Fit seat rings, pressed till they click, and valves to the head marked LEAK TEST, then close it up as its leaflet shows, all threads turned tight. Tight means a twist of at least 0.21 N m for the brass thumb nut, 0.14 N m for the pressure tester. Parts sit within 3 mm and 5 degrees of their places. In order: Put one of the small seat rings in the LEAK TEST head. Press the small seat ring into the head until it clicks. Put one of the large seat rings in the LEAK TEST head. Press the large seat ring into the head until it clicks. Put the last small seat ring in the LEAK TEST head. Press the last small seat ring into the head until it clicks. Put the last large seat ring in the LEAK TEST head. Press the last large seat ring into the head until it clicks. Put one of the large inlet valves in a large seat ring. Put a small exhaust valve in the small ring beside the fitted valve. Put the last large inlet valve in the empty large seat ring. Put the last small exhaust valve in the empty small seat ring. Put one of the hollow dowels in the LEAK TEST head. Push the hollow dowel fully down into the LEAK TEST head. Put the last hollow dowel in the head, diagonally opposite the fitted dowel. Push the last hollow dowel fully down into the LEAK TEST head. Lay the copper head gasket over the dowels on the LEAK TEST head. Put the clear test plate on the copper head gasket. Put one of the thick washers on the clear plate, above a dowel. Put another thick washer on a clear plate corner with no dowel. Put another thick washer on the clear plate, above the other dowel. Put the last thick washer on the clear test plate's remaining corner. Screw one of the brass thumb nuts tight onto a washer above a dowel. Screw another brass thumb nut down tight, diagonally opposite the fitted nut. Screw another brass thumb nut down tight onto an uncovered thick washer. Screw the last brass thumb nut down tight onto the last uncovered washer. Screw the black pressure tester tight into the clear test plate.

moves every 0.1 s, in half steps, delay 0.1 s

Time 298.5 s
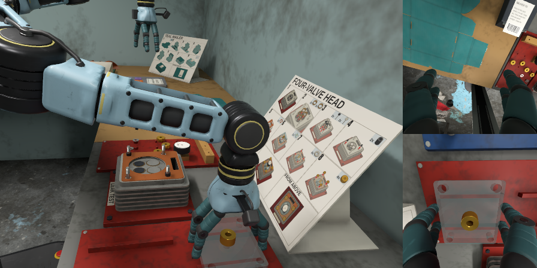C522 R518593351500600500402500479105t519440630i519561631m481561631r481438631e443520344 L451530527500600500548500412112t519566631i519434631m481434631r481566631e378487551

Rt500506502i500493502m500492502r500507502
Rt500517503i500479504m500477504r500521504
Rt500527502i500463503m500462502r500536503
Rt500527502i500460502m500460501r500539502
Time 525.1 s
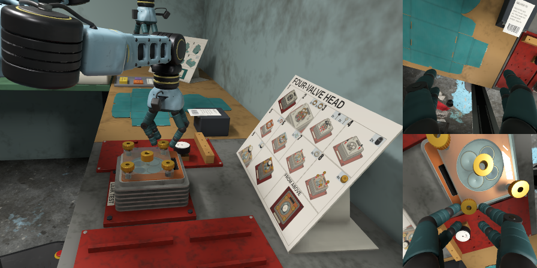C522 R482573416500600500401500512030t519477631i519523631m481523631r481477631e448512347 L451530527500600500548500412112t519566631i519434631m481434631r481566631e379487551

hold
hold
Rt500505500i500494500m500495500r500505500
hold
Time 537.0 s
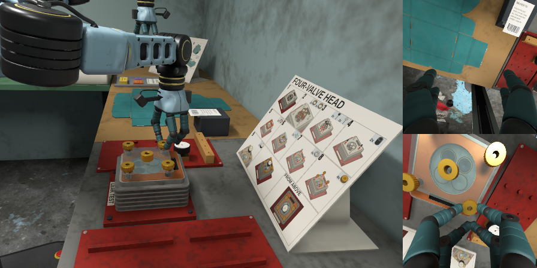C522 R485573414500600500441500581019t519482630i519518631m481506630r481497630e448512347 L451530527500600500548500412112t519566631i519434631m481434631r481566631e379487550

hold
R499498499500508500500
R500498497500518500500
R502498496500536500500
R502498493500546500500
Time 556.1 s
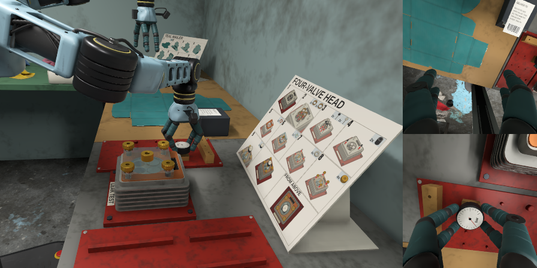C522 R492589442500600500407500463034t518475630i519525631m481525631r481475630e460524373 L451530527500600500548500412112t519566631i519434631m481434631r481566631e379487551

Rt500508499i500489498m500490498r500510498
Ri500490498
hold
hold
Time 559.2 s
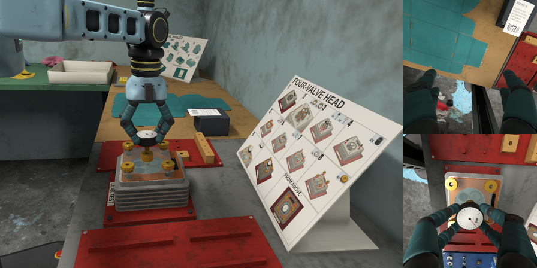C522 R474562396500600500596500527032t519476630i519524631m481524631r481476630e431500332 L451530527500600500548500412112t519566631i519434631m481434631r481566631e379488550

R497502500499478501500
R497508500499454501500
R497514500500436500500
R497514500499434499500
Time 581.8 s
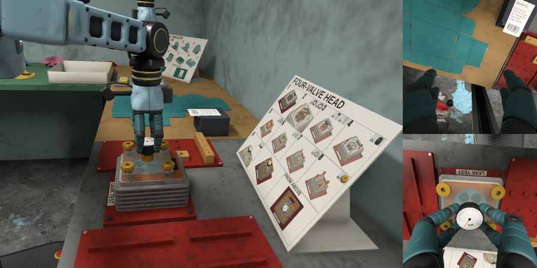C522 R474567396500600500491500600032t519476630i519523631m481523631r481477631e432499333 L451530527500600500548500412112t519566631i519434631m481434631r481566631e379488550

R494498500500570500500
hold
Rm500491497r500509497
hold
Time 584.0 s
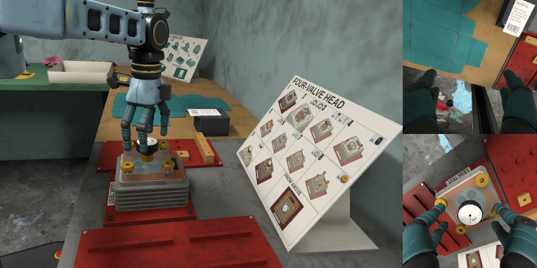C522 R474562396500600500530500595087t518448631i519551631m481551631r481448631e431498332 L451530527500600500548500412112t519566631i519434631m481434631r481566631e379488550

R489436488m500502500
R483430480
R481426474
R478430471
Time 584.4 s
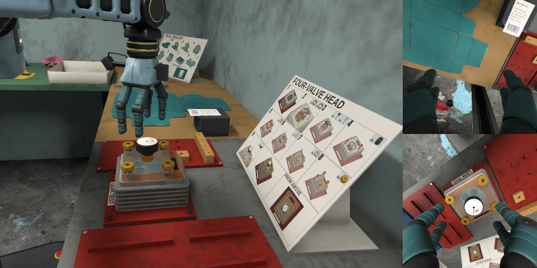C522 R472550393500600500530500595089t518447631i519553631m481553631r481447631e427494331 L451530527500600500548500412112t519566631i519434631m481434631r481566631e379488550

R478438471
R481450474
R484460477
R488476484e485498495
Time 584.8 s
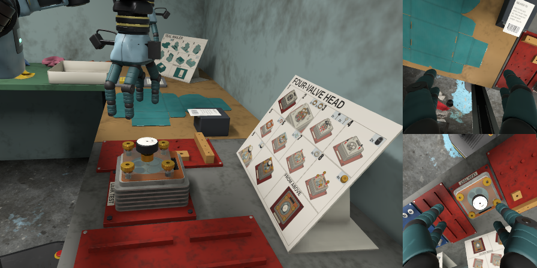C522 R469541388500600500530500595089t518447631i519553631m481553631r481447631e420489329 L451530527500600500548500412112t519566631i519434631m481434631r481566631e379488550

hold
R496496498
hold
hold
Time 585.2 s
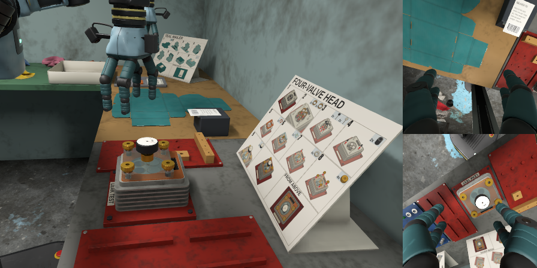C522 R468540387500600500530500595089t518447631i519553631m481553631r481447631e419489328 L451530527500600500548500412112t519566631i519434631m481434631r481566631e379489550

hold
hold
hold
hold
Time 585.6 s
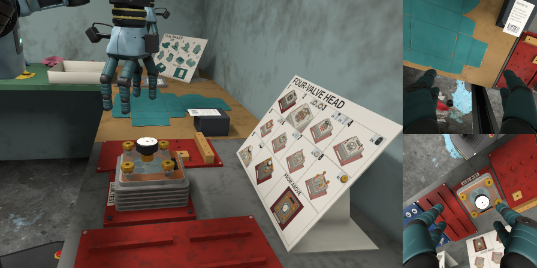C522 R468540387500600500530500595089t518447631i519553631m481553631r481447631e419489328 L451530527500600500548500412112t519566631i519434631m481434631r481566631e379489550

hold
hold
hold
hold
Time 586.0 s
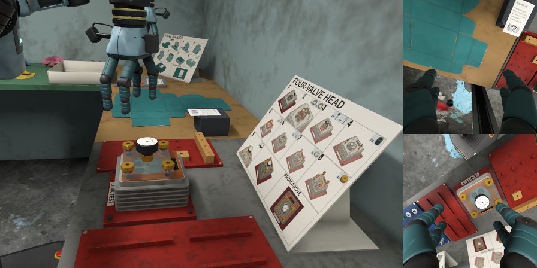C522 R468540387500600500530500595089t518447631i519553631m481553631r481447631e419489328 L451530527500600500548500412112t519566631i519434631m481434631r481566631e379489550

done
